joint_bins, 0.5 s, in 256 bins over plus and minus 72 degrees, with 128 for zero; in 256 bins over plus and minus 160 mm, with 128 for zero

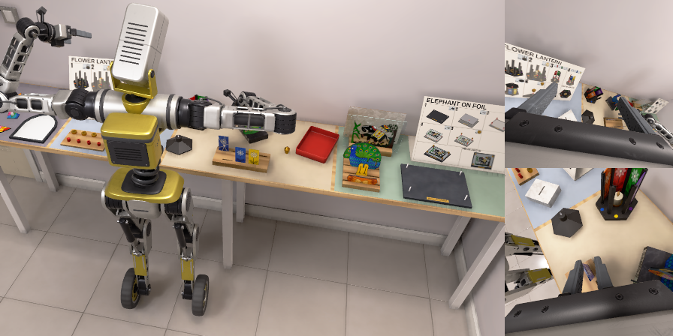R joints 65 95 -84 131 -79 46 -41, 324 -264 166, 23 51 -83, 91 -41 1, 22. L joints 5 83 59 124 -66 86 40, 325 308 529, 74 -45 -51, -26 -88 40, 110. Torso joints 462. Base. Camera -1220 -496 1376, 73 5 -69, 9 -100 3

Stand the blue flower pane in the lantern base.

133 152 113 116 157 149 53 50 128 128 128 128 128 128 128 255 128 128 128 128
